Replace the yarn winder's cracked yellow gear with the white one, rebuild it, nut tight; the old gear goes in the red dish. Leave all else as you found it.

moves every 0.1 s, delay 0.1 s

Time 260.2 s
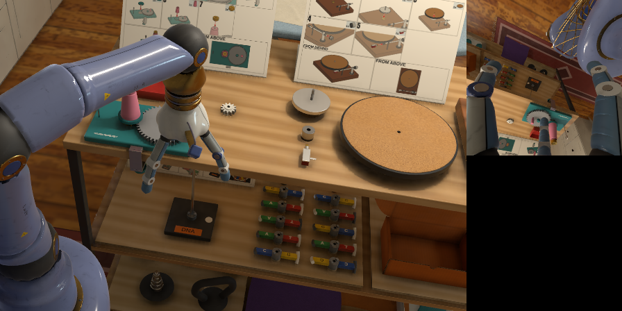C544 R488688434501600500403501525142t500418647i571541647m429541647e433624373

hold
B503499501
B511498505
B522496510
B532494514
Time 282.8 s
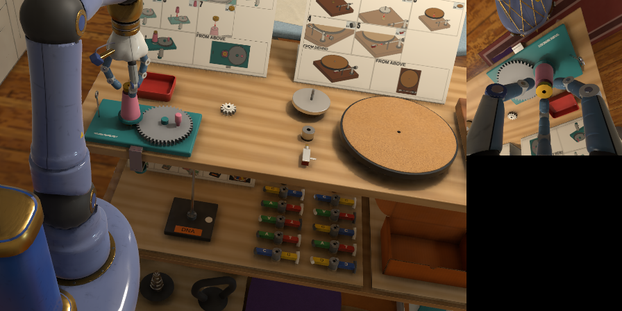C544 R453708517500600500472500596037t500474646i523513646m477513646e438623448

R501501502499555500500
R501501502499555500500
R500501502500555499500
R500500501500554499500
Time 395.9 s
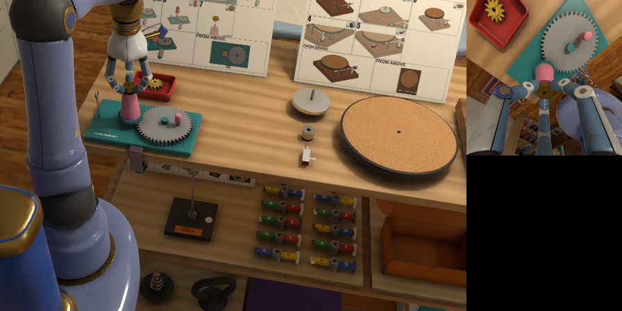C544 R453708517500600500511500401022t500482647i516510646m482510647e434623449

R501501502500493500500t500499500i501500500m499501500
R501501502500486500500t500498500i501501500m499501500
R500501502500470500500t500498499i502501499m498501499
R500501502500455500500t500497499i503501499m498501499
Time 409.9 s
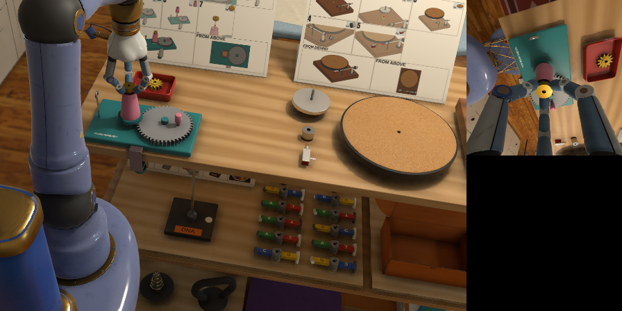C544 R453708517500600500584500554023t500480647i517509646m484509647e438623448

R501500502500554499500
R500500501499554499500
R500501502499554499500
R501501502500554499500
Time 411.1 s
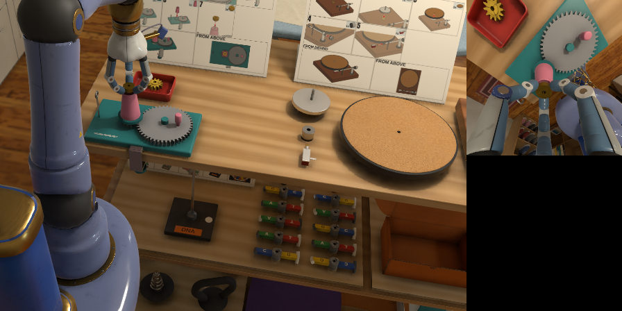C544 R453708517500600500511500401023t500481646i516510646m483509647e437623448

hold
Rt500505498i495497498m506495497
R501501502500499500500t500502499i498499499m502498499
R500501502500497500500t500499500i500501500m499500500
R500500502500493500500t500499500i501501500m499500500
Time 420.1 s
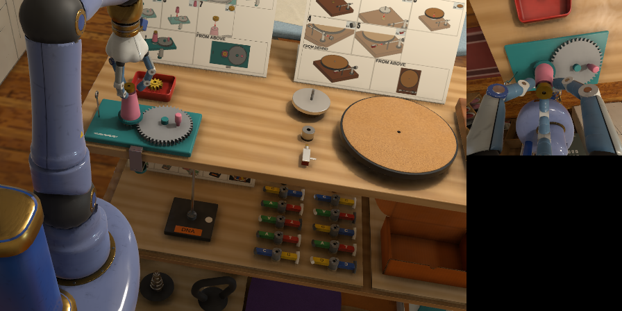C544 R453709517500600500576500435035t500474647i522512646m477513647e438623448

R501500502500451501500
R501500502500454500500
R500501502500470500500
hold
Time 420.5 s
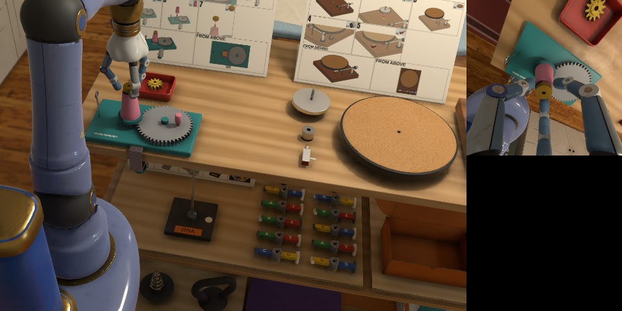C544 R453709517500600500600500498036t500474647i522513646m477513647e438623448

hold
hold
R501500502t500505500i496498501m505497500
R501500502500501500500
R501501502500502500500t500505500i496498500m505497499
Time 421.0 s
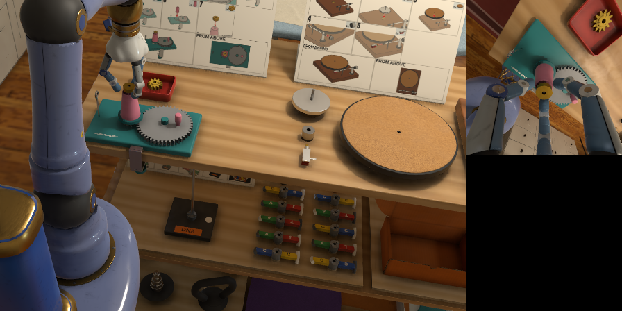C544 R453709517500600500600500508035t500475647i522512646m478513647e438623448

Rt500505500i495497500m506497500
R501501502500503500500t500501500i495497500m505497500
R501501502500506500500i498499500m501500500
R501501502500515500500t500508496i492495495m508495495
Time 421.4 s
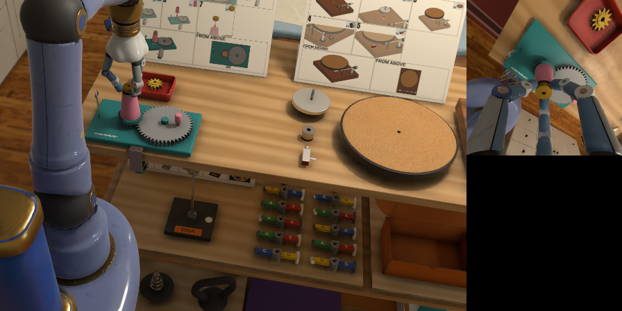C544 R453709517500600500600500505025t500479647i517510648m483510648e438623448

R500501502500525500500t500515493i484491490m516490490
R500501502500531500500i484492491
R500500502500532500500
R501500502499532500500i484495492m513487492
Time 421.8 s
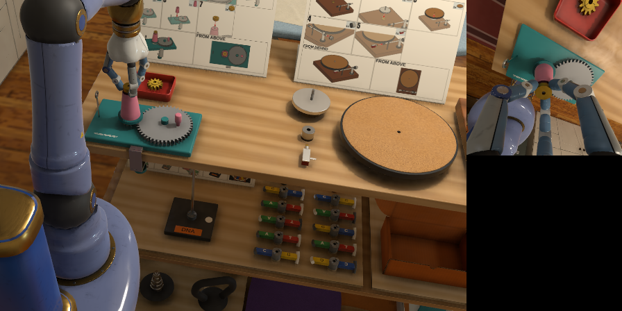C544 R453709517500600500597500474022t500480646i517507646m485512646e438623448

R501500502499532500500t500513494i482496491m512484491
R501500502500532499500t500515493i479497490m512482490
R500500501500532499500t500517492i478498490m514479488
R500500501500532500500i478500490m514476487
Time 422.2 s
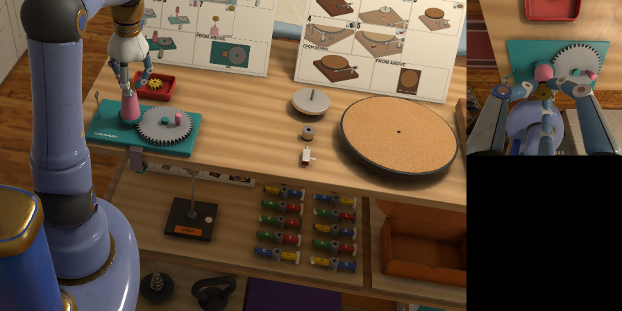C544 R453709517500600500575500434021t500481646i516503645m487515646e438623448

R500500501499532500500t500517492i477501490m513475487
R499499501499532500500i477503490m512473487
R499500501500533500500i477504491m511472487
R497500501500535499500t500518491i480502491m511471486
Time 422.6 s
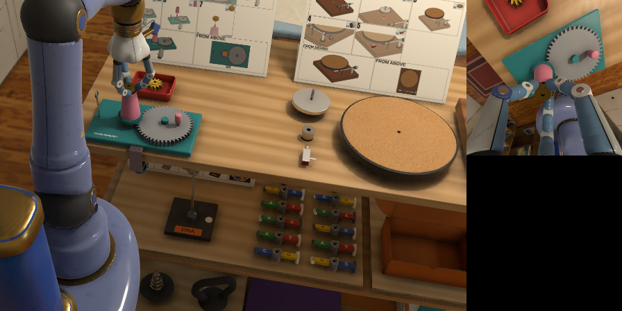C544 R454709517500600499539500408019t500481646i514504645m488516646e438623449

R496500502499534499500i483500492
R497500503500522500500i488495493m508471487
R497500504500509501500
Ri490494494m507471488
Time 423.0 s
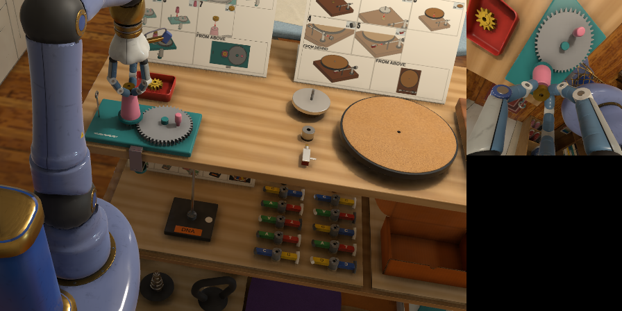C544 R454709516500600500497500400018t500480646i508510644m492516645e438623448

hold
Rt500514494i492496496m507479492
Rt500505498i497499499m503494498
Rt500499500i500501500m499500500
Ri500501500m498500500
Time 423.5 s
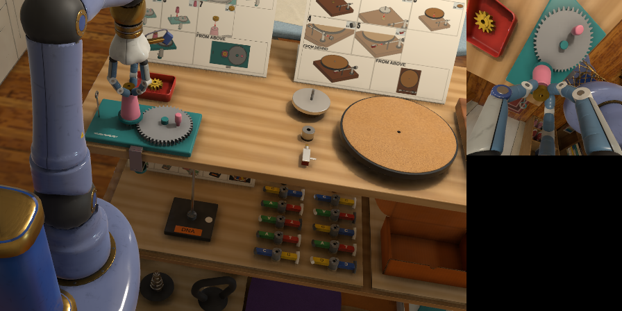C544 R454709516500600500495500400019t500480647i510510644m492517645e438623448

Rt500498500i500500499m497499500
Rt500498500i499500499m497498500
Rt500494500i503502499m492500500
Ri508503500m489501501
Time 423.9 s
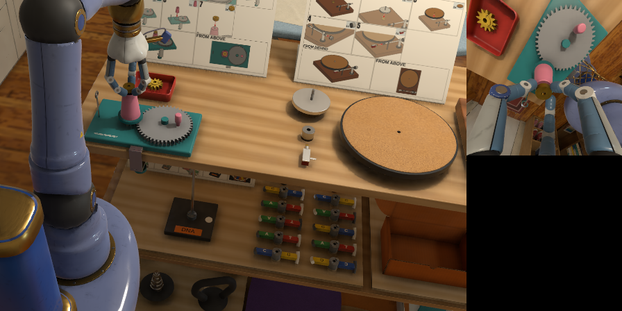C544 R453709517500600500495500400026t500478647i514512645m490519645e438623448

Ri510503500m487501501
Ri509502501m491496501
Ri504500501
hold
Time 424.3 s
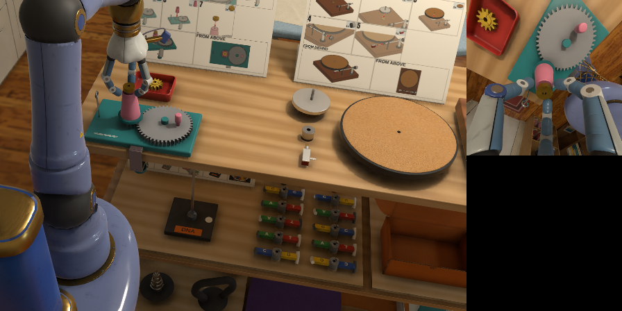C544 R453709517499600500495500400040t500472647i523515645m477518646e438623448

hold
R500490502500495499500t500493500i505503501m495502501
R501477501500489499500t500488500i510506501m490505501
R503465499500486500500t500483500i514508500m486508500
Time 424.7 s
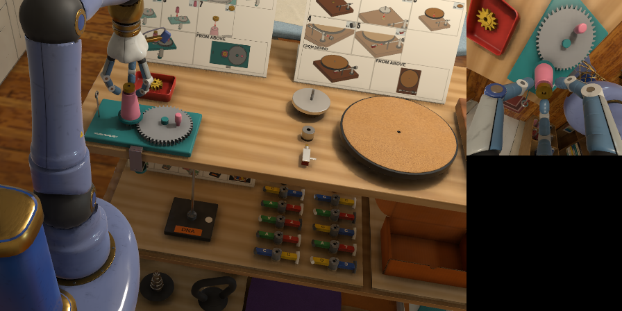C544 R453708517500600500498500400042t500471647i525515646m475515646e438623448

R508458496500486500500t500485500i513507500m487508500
R518459488500486500500t500491500m491505500
R527465478499486500500i505503500
R533475472499486501500
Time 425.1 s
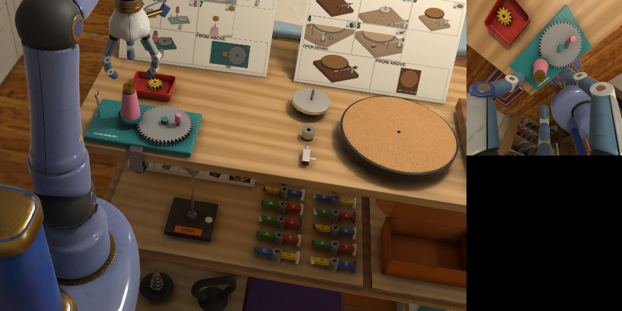C544 R456691514501600501518501402076t500453647i539523647m461523647e438621442

R535482471499486501500
R532487474499486500500
R528489478500486500500
R522492483500487500500
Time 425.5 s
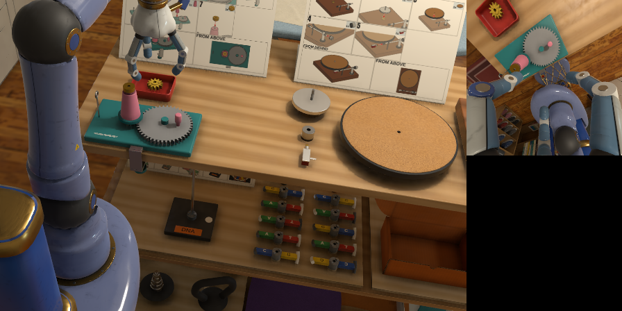C544 R470683502500600500538500407079t500452647i542524647m459524647e439620434

R517494487499488500500
R510497494499492499500
hold
hold
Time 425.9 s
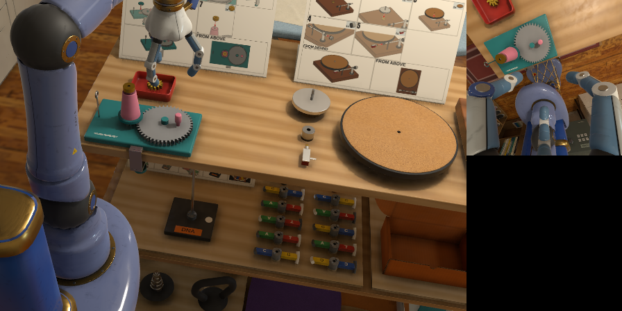C544 R477680496500600500552500415079t500452647i542524647m459524647e440620431

hold
hold
hold
hold
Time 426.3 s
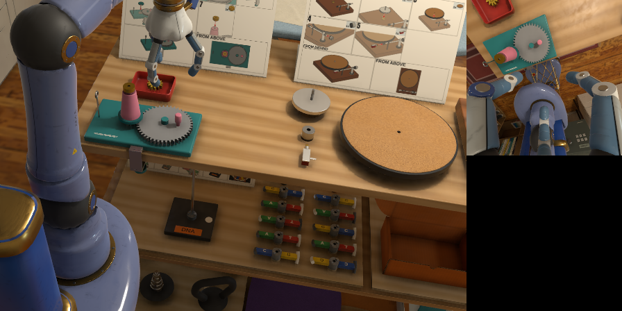C544 R478680496500600500553500415079t500452647i542524647m459524647e440620431

hold
R501500501
hold
hold
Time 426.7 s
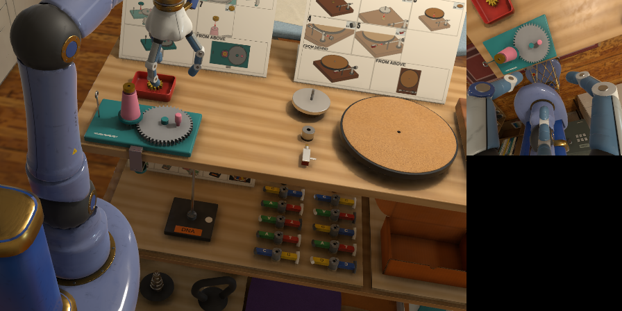C544 R478680496501600500552500415079t500452647i542524647m459524647e440620431

done
